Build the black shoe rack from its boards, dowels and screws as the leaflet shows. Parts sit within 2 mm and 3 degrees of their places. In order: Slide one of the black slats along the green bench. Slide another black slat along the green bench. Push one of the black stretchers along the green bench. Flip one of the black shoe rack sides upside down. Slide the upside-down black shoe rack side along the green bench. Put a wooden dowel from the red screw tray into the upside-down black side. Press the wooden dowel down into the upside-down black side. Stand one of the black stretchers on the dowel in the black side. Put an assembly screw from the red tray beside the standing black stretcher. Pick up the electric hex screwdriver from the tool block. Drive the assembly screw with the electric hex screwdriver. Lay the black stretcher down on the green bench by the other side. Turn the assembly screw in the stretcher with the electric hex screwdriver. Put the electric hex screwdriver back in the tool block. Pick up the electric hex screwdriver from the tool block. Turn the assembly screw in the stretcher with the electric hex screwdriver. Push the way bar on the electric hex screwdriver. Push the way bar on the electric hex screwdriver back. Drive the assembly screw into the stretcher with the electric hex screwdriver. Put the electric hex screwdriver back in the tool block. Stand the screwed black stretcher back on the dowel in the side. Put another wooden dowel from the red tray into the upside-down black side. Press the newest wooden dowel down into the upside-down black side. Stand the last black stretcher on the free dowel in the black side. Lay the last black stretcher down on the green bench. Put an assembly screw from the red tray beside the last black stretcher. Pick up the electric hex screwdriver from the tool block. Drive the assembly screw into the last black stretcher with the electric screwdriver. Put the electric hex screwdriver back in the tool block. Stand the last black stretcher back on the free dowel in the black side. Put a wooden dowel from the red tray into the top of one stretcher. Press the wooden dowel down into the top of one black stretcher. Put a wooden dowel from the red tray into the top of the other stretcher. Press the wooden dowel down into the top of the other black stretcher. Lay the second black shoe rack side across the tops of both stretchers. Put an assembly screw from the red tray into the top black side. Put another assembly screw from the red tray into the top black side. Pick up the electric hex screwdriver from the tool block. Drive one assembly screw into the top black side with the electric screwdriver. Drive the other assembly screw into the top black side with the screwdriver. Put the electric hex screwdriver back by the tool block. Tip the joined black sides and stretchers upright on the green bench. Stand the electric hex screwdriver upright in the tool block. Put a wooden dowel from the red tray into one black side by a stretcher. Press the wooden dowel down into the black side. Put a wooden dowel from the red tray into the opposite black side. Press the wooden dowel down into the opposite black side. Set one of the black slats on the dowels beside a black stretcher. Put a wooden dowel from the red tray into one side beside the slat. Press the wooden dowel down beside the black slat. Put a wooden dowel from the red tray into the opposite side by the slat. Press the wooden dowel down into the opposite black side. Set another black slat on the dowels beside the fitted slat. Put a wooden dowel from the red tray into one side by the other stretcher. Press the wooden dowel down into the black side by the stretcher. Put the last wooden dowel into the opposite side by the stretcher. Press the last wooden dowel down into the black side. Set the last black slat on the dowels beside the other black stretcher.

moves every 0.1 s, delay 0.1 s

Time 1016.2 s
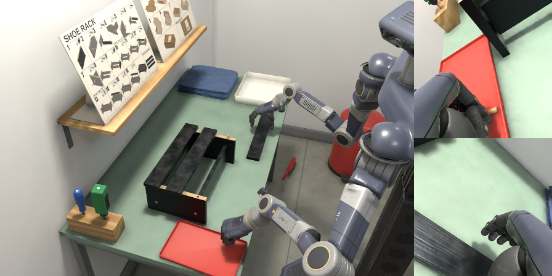C537 R571758603500600500405500531080t515499624i521594626m504594626r488595621l473596607e651728548 L525765445500600500599500485000t521456580i518452625m506456575r490460567l478461559e572688369

L500480500
L500480500e494487498
L500484500
L500490500
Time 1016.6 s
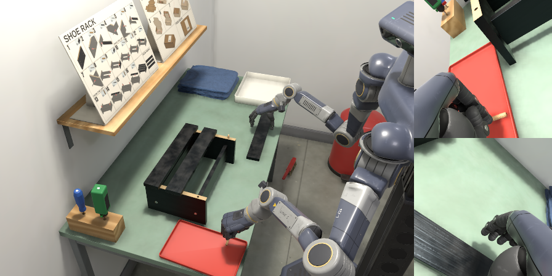C537 R571758603500600500405500531080t515499624i521594626m504594626r488595621l473596607e651728548 L524757445499600500599501485000t521456580i518452625m506456575r490460567l478461559e571683368

L501495500
hold
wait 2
Lt500500502i499497501
Lt499502517i498483504
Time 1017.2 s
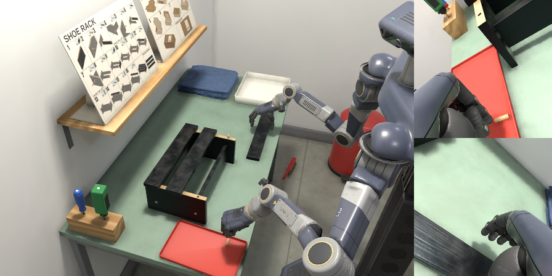C537 R571757603500600500405500531080t515499624i521594626m504594626r488595621l473596607e651728548 L524755445500600500599500485000t521456580i518452625m506456575r490460567l478461559e571682367

Lt496519538i497463504
Lt494547540i498451499l501500500
Lt496551525i500459495
Lt498537506
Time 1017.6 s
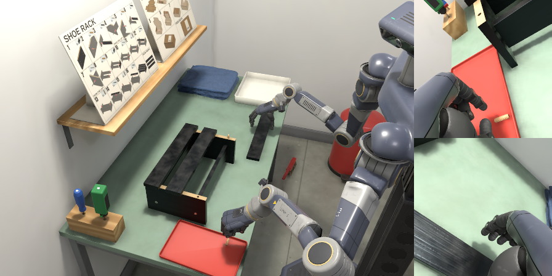C537 R571758603500600500405500531080t515499624i521594626m504594626r488595621l473596607e651728548 L524755445500600500599500485021t518473617i515418629m506456575r490460567l478461559e571682367

Lt499517498
Lt499507499
hold
hold
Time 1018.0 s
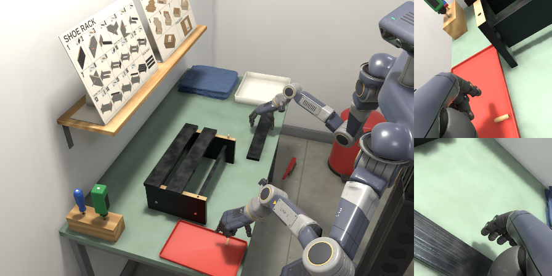C537 R571758603500600500405500531080t515499624i521594626m504594626r488595621l473596607e651728548 L524755445500600500599500485069t515512623i515399625m506456575r490460567l478461559e571682367

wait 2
L499502499502501499500t500489501i499506500
L498505499505502499500t500484500i499511500
L498507498508504498500t500485498i500509500
L498509499510505497500t500489493
